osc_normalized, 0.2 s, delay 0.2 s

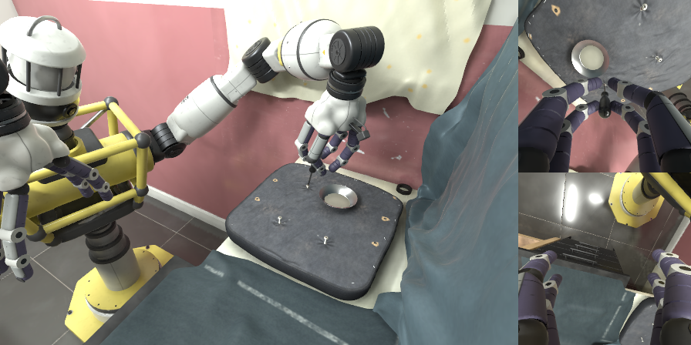R 479 -82 218, 0 0 -100, -58 81 0, 202, tips 29 -117 235, 29 116 235, -29 116 235, -29 -116 235. L 689 572 212, -19 11 -97, -28 -96 -5, 11, tips 29 19 235, 29 -18 235, -29 -22 235, -29 24 235. Camera 1106 -32 672, -62 53 -58, 65 76 0

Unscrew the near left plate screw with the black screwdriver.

[0.000, 0.000, 0.000, 0.000, 0.000, 0.000, -1.00, 0.000, 0.000, 0.000, 0.000, 0.000, 0.000, 0.000, 0.000, 0.000, 0.000, 0.000, 0.000, -0.053, -0.043, 0.009, -0.128, 0.078, -0.579, 0.88, 0.000, 0.000, 0.000, 0.000, 0.000, 0.000, 0.000, 0.000, 0.000, 0.000, 0.000, 0.000]
